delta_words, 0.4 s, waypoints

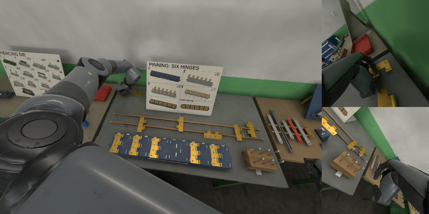R 538 497 56, 32 94 -9, 27 0 96, 6, tips 17 30 108, 25 62 109, 6 44 75, -13 41 66. L -262 674 624, 1 100 7, 100 -1 -4, 6, tips 17 -31 108, 25 -62 109, 6 -44 75, -13 -40 67. Base. Head 26 54. Camera 675, 0 81 59, 100 0 0

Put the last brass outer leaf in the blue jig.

R right 0 close 1t500500500i501500500m500500500r500500500 L right 0 close 6t500495500i499507500m500500501r500500500 B500500500
